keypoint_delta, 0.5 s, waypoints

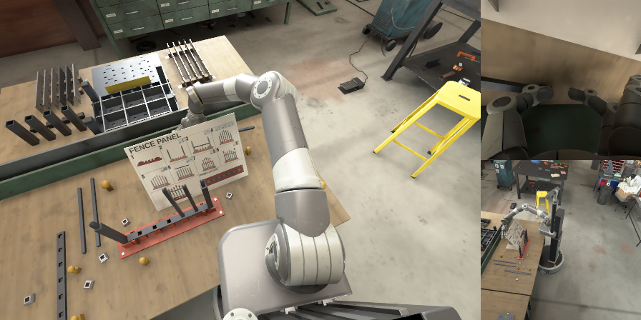R -238 869 647, -24 96 -13, -79 -27 -55, 23, tips 0 -24 158, 30 122 159, 0 23 160, -30 124 157. Base. Head -10 58. Camera 888, 0 85 53, 100 0 0

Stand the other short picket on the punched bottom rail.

R558501531509501496501498492t500498501i500503497m500501500r500499500 B500500500
